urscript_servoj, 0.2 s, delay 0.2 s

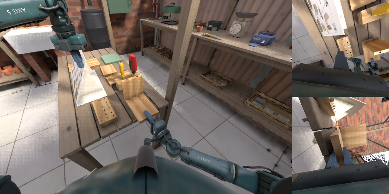R joints 18 32 -67 106 -72 -32 11, 453 -2 41, 84 54 1, -1 0 100, 18. L joints 117 38 -112 66 -69 94 -155, 560 298 273, 0 0 -100, 0 -100 0, 0. Torso joints 349. Base. Head 0 44. Camera 112 0 501, 72 0 -70, 0 -100 0
servoj([0.3117, 0.5595, -1.1643, 1.8542, -1.2497, -0.5561, 0.2006]) # right
rq_move(214) # right
servoj([2.0392, 0.6681, -1.9580, 1.1579, -1.2041, 1.6418, -2.7088]) # left
rq_move(255) # left
set_torso([0.349])
set_base([0.000, 0.000, 0.0000])
set_head([0.0003, 0.7684])

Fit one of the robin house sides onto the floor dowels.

servoj([0.2990, 0.5443, -1.1633, 1.8116, -1.3430, -0.5520, 0.2812]) # right
rq_move(255) # right
servoj([2.0397, 0.6689, -1.9580, 1.1596, -1.2043, 1.6414, -2.7080]) # left
rq_move(254) # left
